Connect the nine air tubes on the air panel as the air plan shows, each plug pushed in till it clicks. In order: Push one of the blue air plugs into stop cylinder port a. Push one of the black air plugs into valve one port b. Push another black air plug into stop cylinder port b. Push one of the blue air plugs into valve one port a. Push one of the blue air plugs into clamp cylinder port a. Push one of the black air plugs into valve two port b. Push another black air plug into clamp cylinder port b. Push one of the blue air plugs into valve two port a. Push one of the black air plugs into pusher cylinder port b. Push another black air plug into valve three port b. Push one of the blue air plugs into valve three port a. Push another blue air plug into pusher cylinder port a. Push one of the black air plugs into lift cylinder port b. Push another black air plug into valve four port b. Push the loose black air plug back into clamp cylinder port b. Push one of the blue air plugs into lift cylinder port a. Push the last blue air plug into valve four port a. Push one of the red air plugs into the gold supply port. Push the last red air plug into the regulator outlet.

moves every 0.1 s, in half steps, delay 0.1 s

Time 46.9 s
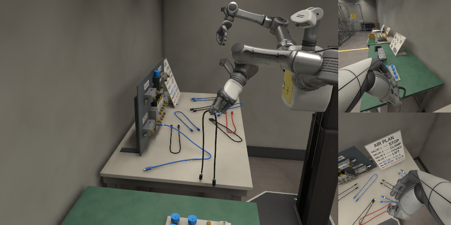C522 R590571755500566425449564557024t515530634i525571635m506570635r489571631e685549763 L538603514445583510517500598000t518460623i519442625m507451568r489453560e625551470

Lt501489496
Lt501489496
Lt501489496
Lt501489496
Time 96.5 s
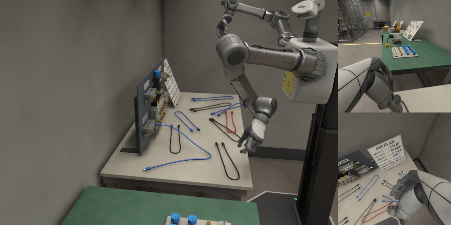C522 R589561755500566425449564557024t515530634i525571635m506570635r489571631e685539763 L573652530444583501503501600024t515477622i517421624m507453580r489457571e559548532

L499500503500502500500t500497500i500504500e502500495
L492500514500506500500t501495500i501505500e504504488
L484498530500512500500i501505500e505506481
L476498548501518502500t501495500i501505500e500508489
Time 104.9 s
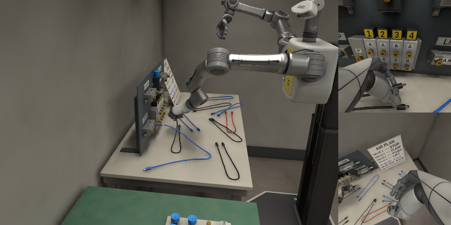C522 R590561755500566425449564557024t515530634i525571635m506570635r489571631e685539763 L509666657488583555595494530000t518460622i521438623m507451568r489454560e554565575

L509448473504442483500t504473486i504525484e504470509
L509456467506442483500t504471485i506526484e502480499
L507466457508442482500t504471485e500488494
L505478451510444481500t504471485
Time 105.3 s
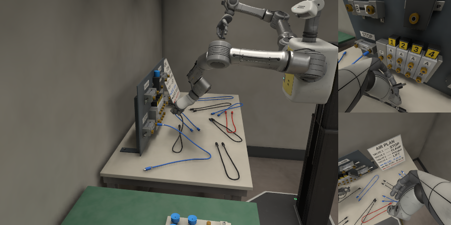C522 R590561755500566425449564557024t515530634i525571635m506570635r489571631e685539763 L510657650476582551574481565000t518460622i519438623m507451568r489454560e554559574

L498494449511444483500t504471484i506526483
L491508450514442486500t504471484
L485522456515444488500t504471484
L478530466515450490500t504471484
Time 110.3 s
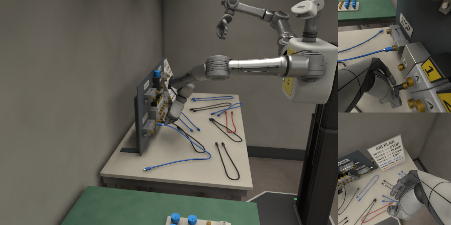C522 R590561755500566425449564557024t515530634i525571635m506570635r489571631e685539763 L495663636457579545517458589009t517467622i518431623m507452571r489455563e553572571

L539444489491520504500m500500507r500502507
L548440497488530507500m500500506r500501505
L555446504482538509500m500501505
L560464517479544512500m500500502
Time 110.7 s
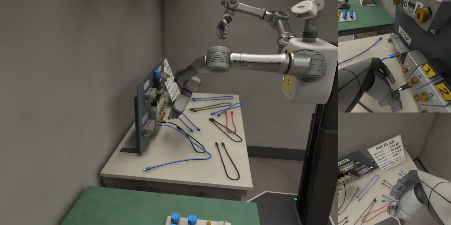C522 R590561755500566425449564557024t515530634i525571635m506570635r489571631e685539763 L503653636461580546533466588012t517469622i518429624m507452578r489457570e553559566

L561488530480548514500m500500501r500500501
L554522539480550516500
L541548540483548517500
L530568533486546518500e505532552
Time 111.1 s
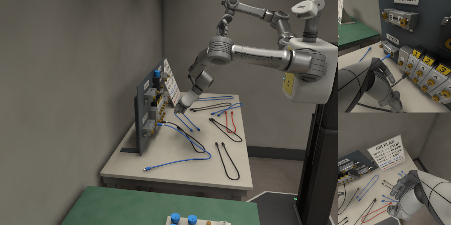C522 R590561755499566425449564557024t515530634i525571635m506570635r489571631e685539763 L514653643468583546565483574012t517469622i518429624m507453579r489457571e555557573

L520574524489542517500
L515570516491534516500m500500501
L509558507494524513500
L505540502498514507500
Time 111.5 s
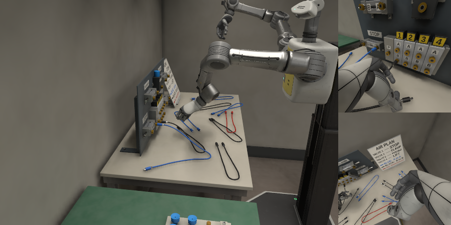C522 R590561755500566425449564557024t515530634i525571635m506570635r489571631e685539763 L518668648472583548584497554012t517469622i518429624m507453580r489457571e555565580

L502526499500506504500
hold
L501504497500500500500
hold
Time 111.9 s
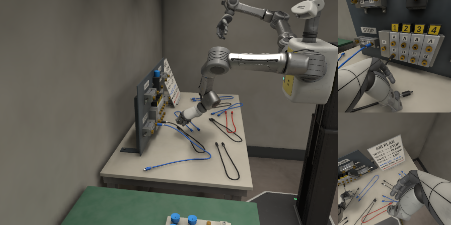C522 R590561755500566425449564557024t515530634i525571635m506570635r489571631e685539763 L518673648472583548587500550012t517469622i518429624m507453580r489457571e555568581

hold
L498508505
L492520514
L487532522
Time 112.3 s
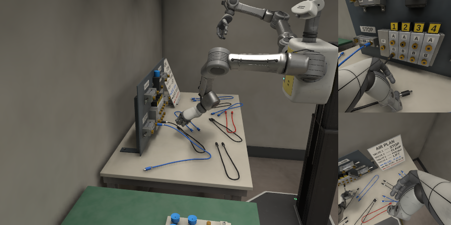C522 R590561755499566425449564557024t515530634i525571635m506570635r489571631e685539763 L517676650472583548587500550012t517469622i518429624m507453580r489457571e556570582

L484536525501502502500
L489534521
L494528511
L500522504
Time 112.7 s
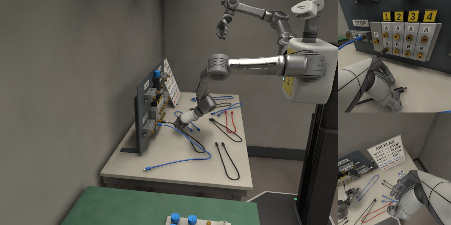C522 R590561755500566425449564557024t515530634i525571635m506570635r489571631e685539763 L515683655472583549587500549012t517469622i518429624m507453580r489457571e557578586

L500518500500500500500
L500516500
L500512500
hold
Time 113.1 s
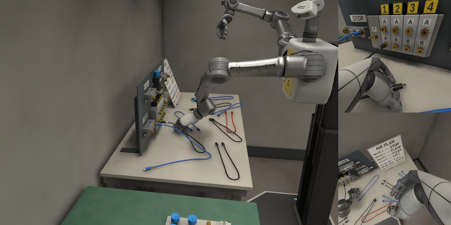C522 R590561755499566425449564557024t515530634i525571635m506570635r489571631e685539763 L514686655472583549587500549011t517469621i518430623m507453580r489457571e558581587

Lt500501501
Lt500500501i500501501
Lt500497501i500504501
hold
Lt500496500i500505500
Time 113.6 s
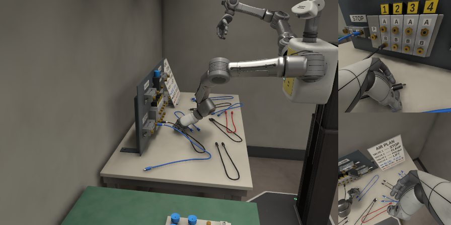C522 R590561755499566425449564557024t515530634i525571635m506570635r489571631e685539763 L514686655472583549587500549008t517467622i518432624m507453580r489457571e558581587

Lt501496500i501505500
Lt501496500
Li500504501
Lt500500501i500501500
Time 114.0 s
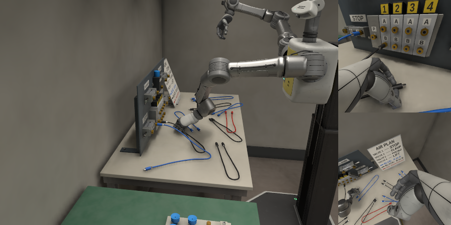C522 R590561755499566425449564557024t515530634i525571635m506570635r489571631e685539763 L514686655472583549587500549003t517464622i519436624m507453580r489457571e558581587

Lt500497499i500504498m500500498r500499499
Lt500493497i501507496m500500496r500500497
Lt500492497i501508496
Lt500492498m500500497r500500497
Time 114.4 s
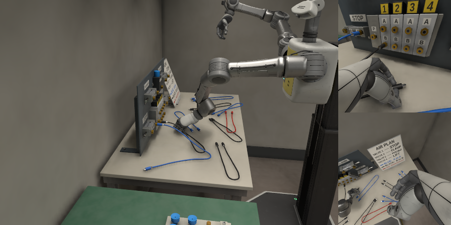C522 R590561755499566425449564557024t515530634i525571635m506570635r489571631e685539763 L514687655472583549587500549001t518463621i519438623m507453577r489457569e558581587

Lt500492498m500500497r500500497
Lt500492498m500500497r500500497
Lt500492498m500500497r500500497
Lt501489497i502510495m500500497r500499497
L501500497t502481493i504518490m500500497
L501496497t502474488i505524484m500500497r500499498
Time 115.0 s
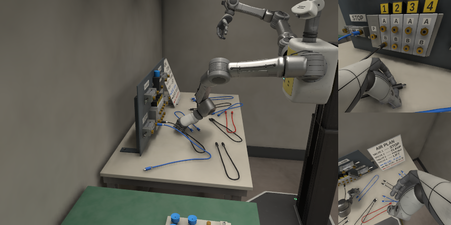C522 R590561755499566425449564557024t515530634i525571635m506570635r489571631e685539763 L514687655473583549587500549001t518462621i519438623m507453572r489456564e558581587

L500488496t502474488m500500497r500499498
L502478493500498500500t502476490i505523486m500499497r500499498
L503462490502494499500t501482493i503519490r500499498
L502448484501490497500t500487496i502514494m500499498r500499498
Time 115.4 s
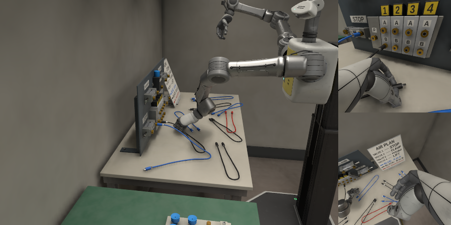C522 R589561755500566425449564557024t515530634i525571635m506570635r489571631e685539763 L514683654472583548586500551000t518461621i520438623m507452568r489455561e557578586

L502434471502484495500t501488496i502513494r500499498e490444480
L501426457503478492500t501484494i502515491r500499499
L499424441506472489500t502481492i504518489
L497426426508470486500t502479491i504521487
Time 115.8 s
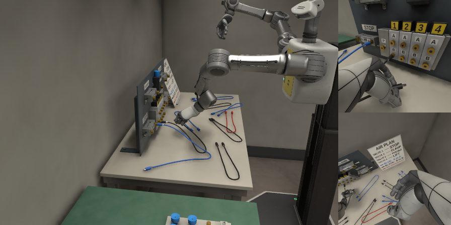C522 R590561755499566425449564557024t515530634i525571635m506570635r489571631e685540763 L514670648469583547579495561001t518462622i519438623m507451567r489454560e555566579

L497436413509468486500t502476489i505523485
L494446408510468487500t503474487i506525483m500500501
L492458400510468487500t502474487
L488466397510470487500t502474487
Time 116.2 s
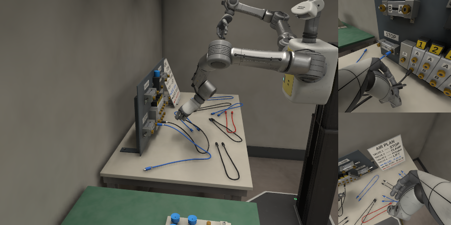C522 R590561755499566425449564557024t515530634i525571635m506570635r489571631e685540763 L513658630466583545562484576000t518461621i519439623m507451567r489453560e554556562

L485476394512470487500t503474488e504480411
L481482394513468489500t503474488e507486414
L474490394513468489500t502476489i505523485e511494417
L469500398513470491500t501481492i504518489m500499499e513502422
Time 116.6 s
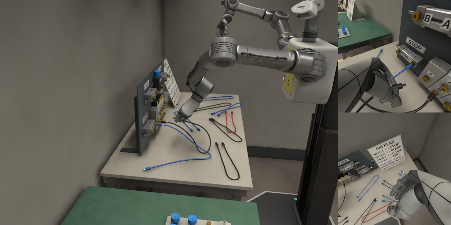C522 R590561755500566425449564557024t515530634i525571635m506570635r489571631e685539763 L508653606462581544539471587000t518461621i519439623m507451568r489453560e555552543

L460506406514472492500t501487495i503513493m500499498r500499499
L451510418512474493500t501485494i503515492m500500499r500499500
L446514433510478494500t501482493i503518490
L447516452509484496500t502479491i503521487r500501501
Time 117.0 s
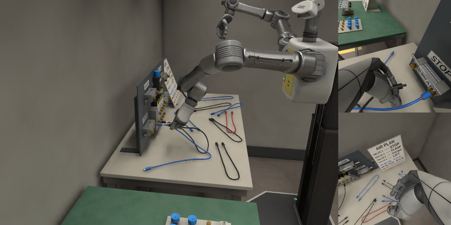C522 R590561755499566425449564557024t515530634i525571635m506570635r489571631e685539763 L498655589458579544521461590001t518462621i520439623m507451567r489452559e558555531

L456516470506490498500t502476489i504523485m500500501
L466512483504494499500t503474487i504525483
L478506493t503474487
L488502496t502474487
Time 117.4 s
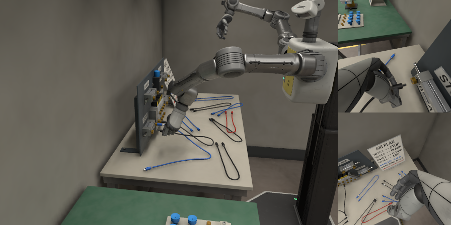C522 R590561755499566425449564557024t515530634i525571635m506570635r489571631e685539763 L490658585457579544515458589000t518461621i519439623m507451567r489454560e557560530

Lt502476489i505523485
L499500496501500502500t502481492i504518489m500500499r500499499
L501498497t501486495i503513493m500500498
Lt500489496i502511494m500500499
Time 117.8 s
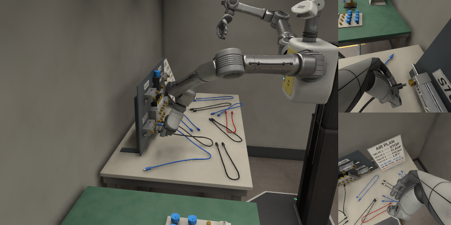C522 R590561755499566425449564557024t515530634i525571635m506570635r489571631e685539763 L489659585457578545515458589001t518462621i519439623m507451567r489453560e557560530

Lt500489496
L499502498t501489496m500500501r500500501
L496504500t500488496
L491504499t500488496
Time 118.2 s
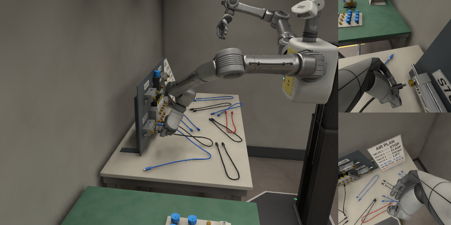C522 R590561755499566425449564557024t515530634i525571635m506570635r489571631e685539763 L489659585457578545515458589001t518462621i519438623m507451567r489453559e557561530

L489504500t500488496
L490502502t500488496r500501500
L492498501t500488495
L494496500t500488495m500500501
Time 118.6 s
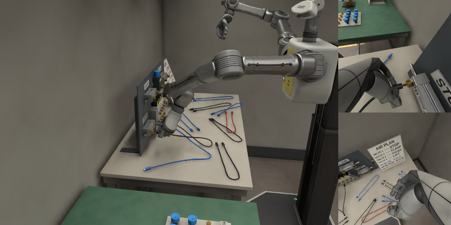C522 R590561755500566425449564557024t515530634i525571635m506570635r489571631e685539763 L486660586457578545515458589001t518462622i519438623m507451567r489453560e557562532

Lt501487495i503513493
L496498500t501484494i503515492
Lt501481493i503518490
Lt502479491i504520488
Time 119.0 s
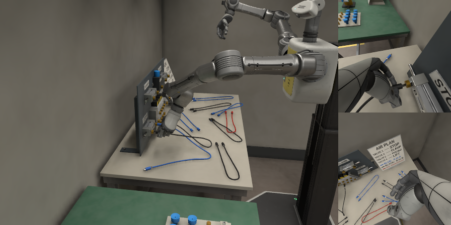C522 R590561755499566425449564557024t515530634i525571635m506570635r489571631e685539763 L486660586457579544515458589001t518462621i520438623m507451568r489454560e557562532

Lt502476490i504523486
L496498500t503474488i504525484
Lt503474488
Lt502475489i505523485
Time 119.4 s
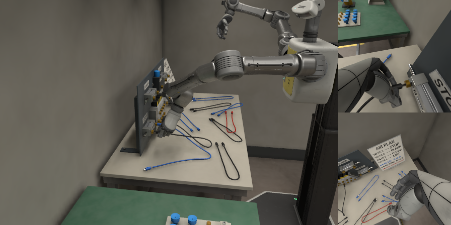C522 R590561755499566425449564557024t515530634i525571635m506570635r489571631e685539763 L486660586457578544515458589000t518461621i519439623m507451568r489454560e556562532

L499498496t502477490i505521487
L503498497t502479491i504520488
L507498495t502480492i504519489
L510496494t502481492i504518490
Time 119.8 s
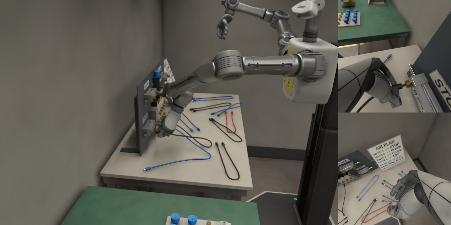C522 R590561755500566425449564557024t515530634i525571635m506570635r489571631e685539763 L486660586457578545515458589000t518462621i519439623m507451568r489454560e557562531

Lt501485495i503514493m500500499
Lt500491497i502509496r500499499
Lt500493498i501507497
Lt500493497
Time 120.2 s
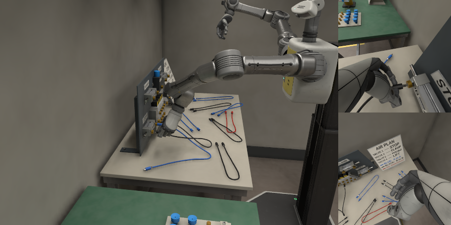C522 R590561755499566425449564557024t515530634i525571635m506570635r489571631e685539763 L487659585457578545515458589001t518462622i521438623m507451567r489453559e557561531

Lt500493497r500500501
hold
hold
L503498497
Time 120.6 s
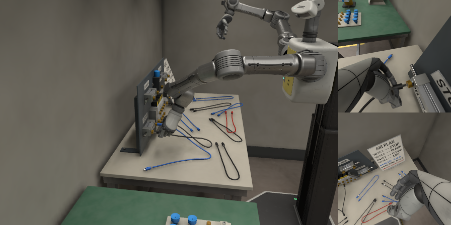C522 R590561755500566425449564557024t515530634i525571635m506570635r489571631e685539763 L487660585457578545515458589002t518463622i520438623m507451567r489453560e557562531

hold
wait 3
L499498498
L497496499t501489496i501510495m500500501r500501500
L496496500t501488495i502511494
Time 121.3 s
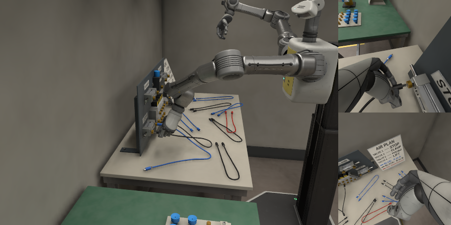C522 R590561755499566425449564557024t515530634i525571635m506570635r489571631e685539763 L487659585457578545515458589002t518463622i519438623m507451567r489453560e557562531

L494496500t501487495i502512494
L494498500t501487496
L496498500t501487496
Lt501487496
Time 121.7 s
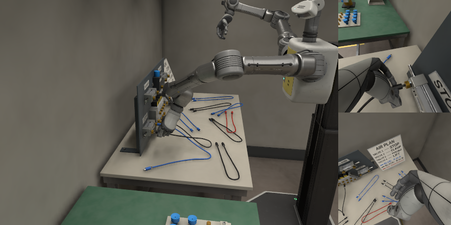C522 R590561755499566425449564557024t515530634i525571635m506570635r489571631e685539763 L486659586457578545515458589001t518462622i519439623m507451568r489454560e557562531

L499498498t502485494i503514492
Lt502482493i504517491
Lt502479491i504520488
Lt502476489i504522486
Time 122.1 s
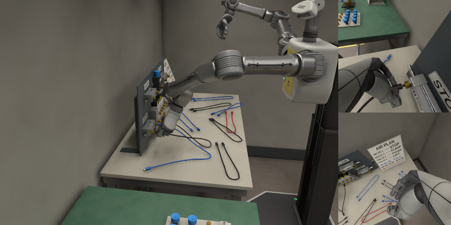C522 R590561755499566425449564557024t515530634i525571635m506570635r489571631e685539763 L485659586457578545515458589000t518462622i519439623m507451568r489454560e557562532

Lt503474487i505524485
Lt503472486i505524484
L499496498t503473487
L496496500t503472486
